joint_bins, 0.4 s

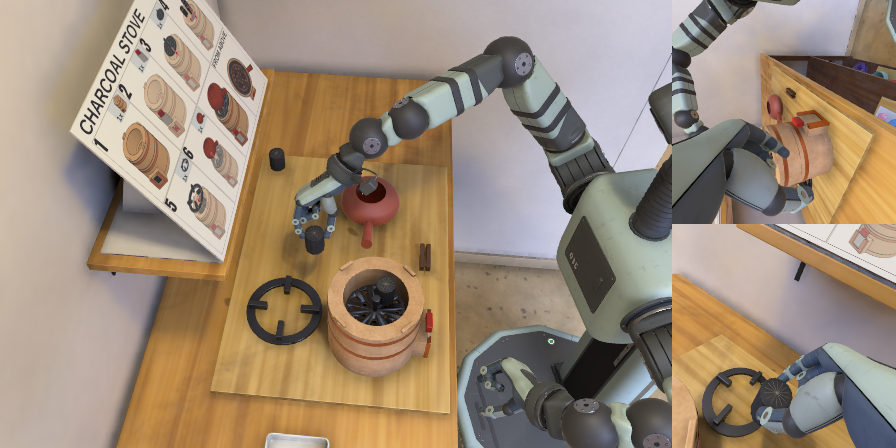R joints 146 17 35 80 26 -26 6, 627 -107 200, 6 43 -90, 99 -17 -1, 19, tips 13 18 104, 12 61 105, 5 37 53, -8 35 47. L joints 152 76 69 119 59 -42 -136, 409 232 191, 60 -14 -78, 23 97 0, 25, tips 12 -14 104, 13 -65 105, 5 -37 62, -9 -34 56. Torso joints 591. Base. Camera 694 575 1128, -9 -60 -80, -99 15 0

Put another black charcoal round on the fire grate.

141 118 151 139 117 113 127 13 128 128 128 128 128 128 128 128 128 128 128 128 128 128 128 128 128 128 128 77 128 128 128 128 128 128 128 128 128 128 128 128 128 128 128 128
